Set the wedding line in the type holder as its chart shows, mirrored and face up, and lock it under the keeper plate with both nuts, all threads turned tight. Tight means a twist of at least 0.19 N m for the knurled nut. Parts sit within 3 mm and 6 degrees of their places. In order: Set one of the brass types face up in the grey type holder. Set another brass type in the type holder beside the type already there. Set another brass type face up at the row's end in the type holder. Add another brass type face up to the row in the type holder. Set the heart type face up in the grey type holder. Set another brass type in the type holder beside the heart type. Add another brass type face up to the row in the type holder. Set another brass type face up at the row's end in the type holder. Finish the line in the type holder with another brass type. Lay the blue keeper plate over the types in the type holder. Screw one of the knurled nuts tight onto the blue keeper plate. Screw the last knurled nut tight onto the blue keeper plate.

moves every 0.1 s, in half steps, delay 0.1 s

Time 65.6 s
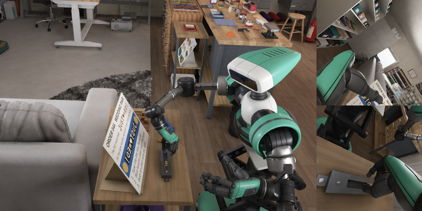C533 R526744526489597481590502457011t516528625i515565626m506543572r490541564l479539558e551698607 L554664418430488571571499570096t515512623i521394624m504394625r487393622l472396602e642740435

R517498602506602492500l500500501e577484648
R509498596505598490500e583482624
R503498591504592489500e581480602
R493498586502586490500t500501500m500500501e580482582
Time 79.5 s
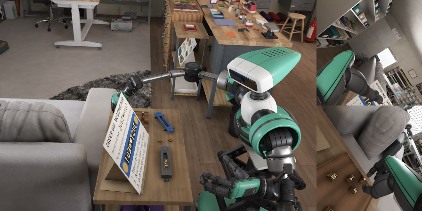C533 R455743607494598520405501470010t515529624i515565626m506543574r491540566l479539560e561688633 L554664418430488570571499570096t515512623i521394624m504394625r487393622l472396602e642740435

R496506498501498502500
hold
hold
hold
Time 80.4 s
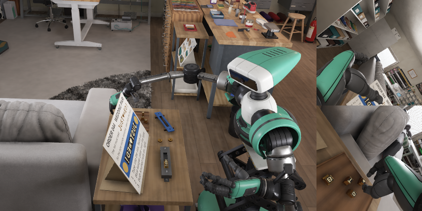C533 R453745607493598520405500470010t515529624i515565626m506543574r491540566l479539560e559689630 L554664418430488571571499570096t515512623i521394624m504394625r487393622l472396602e642740435

R495522504
R500524503
R501518502
R500510500t500503500i500495500
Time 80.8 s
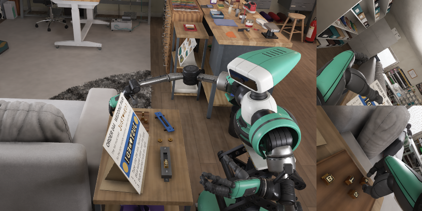C533 R452750608494598520404500470010t515529624i515565626m506543574r491540566l479539560e559691629 L554664418430488571571499570096t515512623i521394624m504394625r487393622l472396602e642740435

Rt500505500i501493500
Rt500505500i501493500
Rt500505500i501493500
Rt500501500i500497499
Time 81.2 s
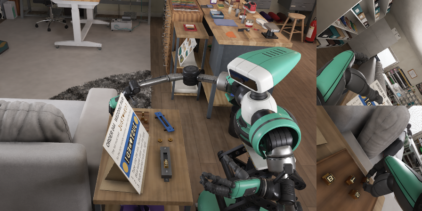C533 R452751608493598520404500471004t515533625i516560626m506543574r491540566l479539560e559692629 L554664418430488571571499570096t515512623i521394624m504394625r487393622l472396602e642740435

Rt501504499i501494498m500500498r499500499l500500499
Rm500500497r500500497l500500497
R500496500t501507498i501493498m500500497
R500488500m500500497r500500497
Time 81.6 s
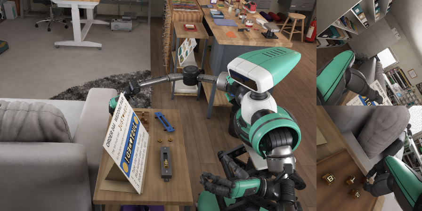C533 R452751608493598520404500470003t515533625i516558626m506544572r490540564l479539558e559692629 L554664418430488571571499570096t515512623i521394624m504394625r487393622l472396602e642740435

R500472500m500500497r500501498l500501498
R501460502
R503458500
R508466501
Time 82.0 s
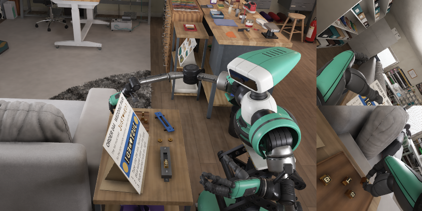C533 R452745608493598520404500471003t515533625i516558626m507544569r490541561l479540556e559690630 L554664418430488571571499570096t515512623i521394624m504394625r487393622l472396602e642740435

R526480499e515482527
R548490497500502497500
R574498493500504497500
R590498487500504497500
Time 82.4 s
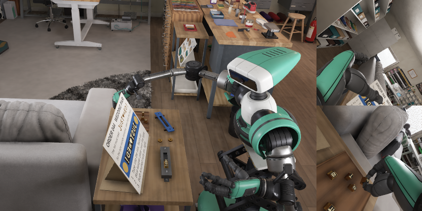C533 R460741608494598521404500471003t515533625i516558626m507544569r490541561l479540555e562687635 L554664418430488571571499570096t515512623i521394624m504394625r487393622l472396602e642740435

R596498482499506496500
R595498475499506496500
R590500466498506494500
R586500459499506493500
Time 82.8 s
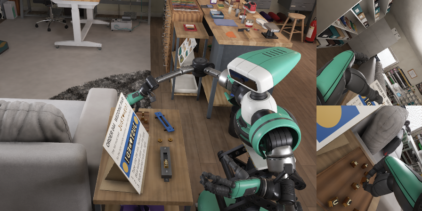C533 R480741603496598520403501475003t515533625i516558626m507544569r490541561l479540555e573686647 L554664418430488571571499570096t515512623i521394624m504394625r487393622l472396602e642740435

R583498452499506493500e516492512
R577498446500506494500e507490505
R571498438500508494500
R566500429498508494500
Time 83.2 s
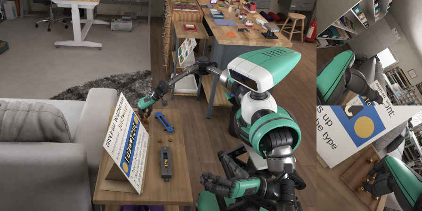C533 R496741592500598520402504480003t515533625i516558626m507544569r490541561l479540555e578685650 L554664418430488571571499570096t515512623i521394624m504394625r487393622l472396602e642740435

R560500423498508494500
R555498417499508493500
R550498411499508493500e452494457
R546498404499508493500e444494443
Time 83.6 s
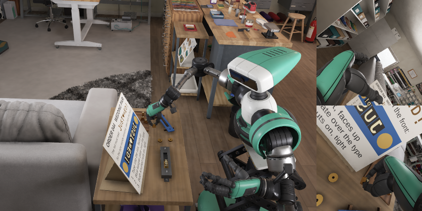C533 R509741575505598518401508486003t515533625i516558626m507544569r490541561l479540555e573686646 L554664418430488570571499570096t515512623i521394624m504394625r487393622l472396602e642740435

R539498396499508493500e439498431
R536498389498508494500e437500417
R530500383498510494500e438502402
R525498377498510494500e445502392
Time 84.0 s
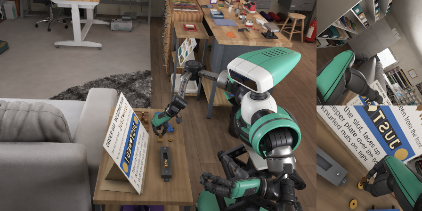C533 R517741552511598516401512492003t515533625i516558626m507544569r490541561l479540555e560685632 L554664418430489570571499570096t515512623i521394624m504394625r487393622l472396602e642740435

R521500375498510494500e454504384
R516502382498508494500e465506387
R510506406498506494500e479508409
R506512437497504497500
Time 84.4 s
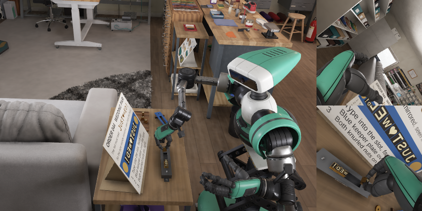C533 R520741527516598514401517498003t515533625i516558626m507544569r490541561l479540555e549686608 L554664418430488570571499570096t515512623i521394624m504394625r487393622l472396602e642740435

R502510469
R501506489498502501500
hold
hold
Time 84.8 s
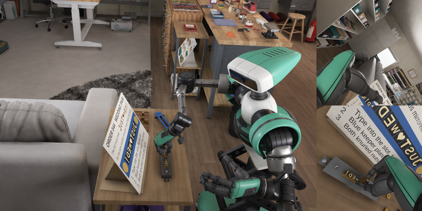C533 R521743520517598513402517500003t515533625i516558626m507544569r490541561l479540555e548687599 L554664418430488571571499570096t515512623i521394624m504394625r487393622l472396602e642740435

hold
R501500502
R504500502
R506504500498500501500
R504506499
R503508500
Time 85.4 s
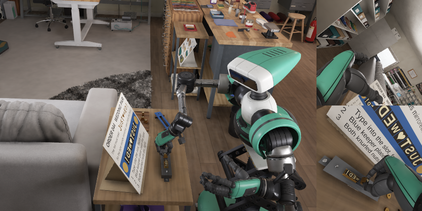C533 R521743520517598512401517500003t515533625i516558626m507544569r490541561l479540555e548688599 L554664418430488571571499570096t515512623i521394624m504394625r487393622l472396602e642740435

R503510500
R501510502
R500508500
R500506500
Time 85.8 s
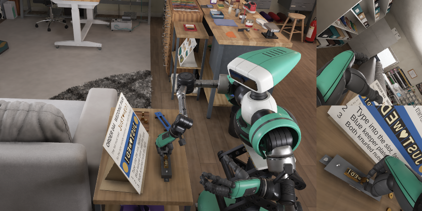C533 R522745520516598512401517500003t515533625i516558626m507544569r490541561l479540555e548689599 L554664418430488571571499570096t515512623i521394624m504394625r487393622l472396602e642740435

R500504500
R500502500t499506498m500500499r499500499
R499502498
R500502500500500506500
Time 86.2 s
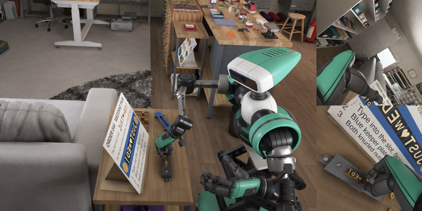C533 R522747520517598512401517500003t515533624i516558626m507544569r490541561l479540555e548689599 L554664418430488571571499570096t515512623i521394624m504394625r487393622l472396602e642740435

R503502500501500513500
R506502500500500516500
R509504498500500516500
R507506496499500514500
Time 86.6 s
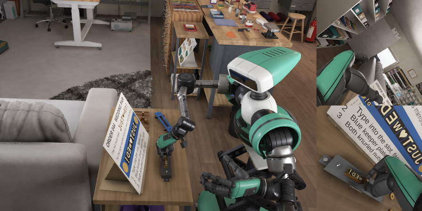C533 R522747520509599512400510500003t514533624i516558626m507544568r490541561l478540555e548689599 L554664418430488571571499570096t515512623i521394624m504394625r487393622l472396602e642740435

R506506495499500514500t502506499
R506506495504500510500
R503504495510500505500e497490476
R502502496511500501500
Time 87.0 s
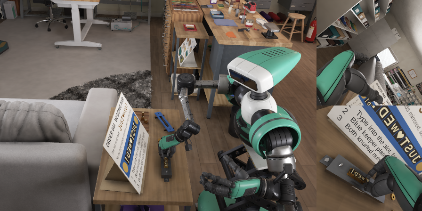C533 R523749519500599513400500500003t515533625i516558626m507544568r490541561l478540555e548690598 L554664418430488571571499570096t515512623i521394624m504394625r487393622l472396602e642740435

R500500497
hold
hold
hold
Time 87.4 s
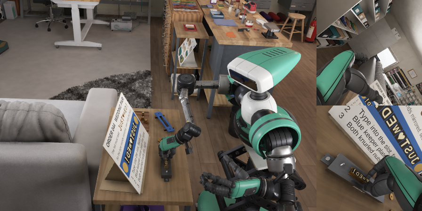C533 R523749519500598518400500500003t515533625i516558626m507544568r490541561l478540555e548688595 L554664418430488571571499570096t515512623i521394624m504394625r487393622l472396602e642740435

Rt500503499i500497499
R500498503t501500500i500499500
R500496503t500499500i500501500
R500490500t500498500i500502500
R501482502t500498500i500502500
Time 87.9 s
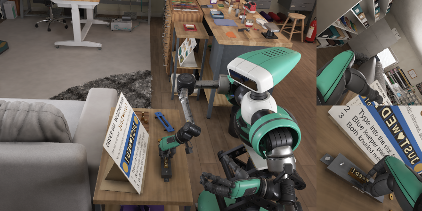C533 R523749519500598518400500500005t515531625i516559626m507544568r490541561l478540555e548688595 L554664418430488571571499570096t515512623i521394624m504394625r487393622l472396602e642740435

R502476509t500497500i500503500
R505478530t500497500i499506500m500500502r500500502l500500501
R511486555497498500500t500499500l500499503
R510492581m500500502r500500504
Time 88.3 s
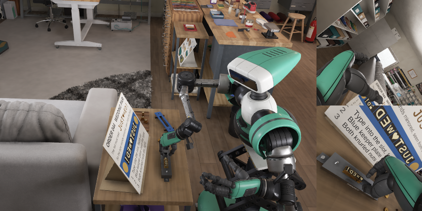C533 R523744523500598518400500500010t515528625i515563626m507544569r490541562l478540556e548687598 L554664418430488571571499570096t515512623i521394624m504394625r487393622l472396602e642740435

R509496601496498498500i500501500m500500502r500500502l501499503e526490608
R503498606496498498500i500500499m500500502r500500502e536488614
R497498606494496500500m500500502r500500502e549492614
R486498603m499500502
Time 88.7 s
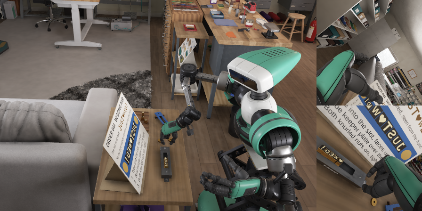C533 R525744544499599514400500498011t515529625i515565625m507544572r490540565l479539559e553685619 L554664418430488571571499570096t515512623i521394624m504394625r487393622l472396602e642740435

R477496598496498498500m499500502
R466498591496498498500
R459498587494496500500m500500501
R449498582494496500500e559494558
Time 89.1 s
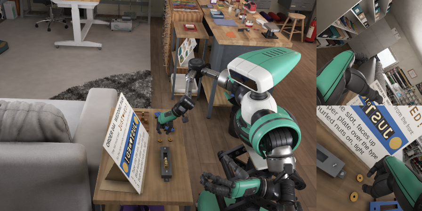C533 R520743564499599511400500496011t515529625i515565625m506544574r490540566l479539559e567685640 L554664418430488571571499570096t515512623i521394624m504394625r487393622l472396602e642740435

R440496577494498500500
R430496572494498500500
R422498569494496500500
R412498564
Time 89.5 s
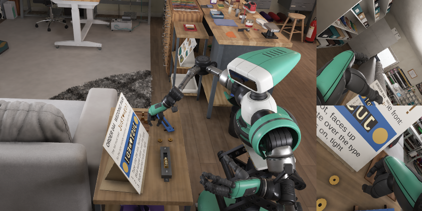C533 R507743580500600506400500493011t515529625i515565625m506544574r490540566l479539559e577685650 L554664418430488571571499570096t515512623i521394624m504394625r487393622l472396602e642740434

R403498559496498501500
R393498551493498501500e474496480
R386498546494498500500
R381496540496496501500
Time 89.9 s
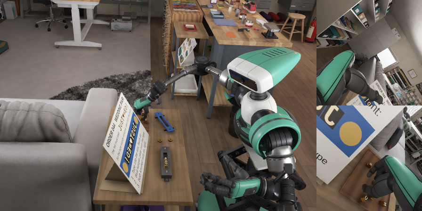C533 R486743593500600503400501491011t515529625i515565625m506544574r490540566l479539559e576685649 L554664418430488570571499570096t515512623i521394624m504394625r487393622l472396602e642740434

R385500532496496501500
R408506522
R437512513497500503500
R467512505
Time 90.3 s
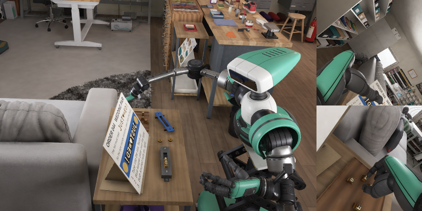C533 R464743600501600500401501489011t515529625i515565625m506544574r490540566l479539559e566686639 L554664418430489570571499570096t515512623i521394624m504394625r487393622l472396602e642740434

R489508499
R499506498
hold
hold
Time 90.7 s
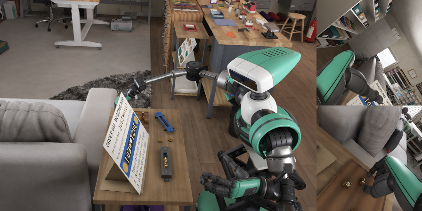C533 R461745600500600499401500489011t515529625i515565625m506544574r490540566l479539559e563688636 L554664418430488571571499570096t515512623i521394624m504394625r487393622l472396602e642740434

hold
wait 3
R497500500
R496506501500502500500
R497514500
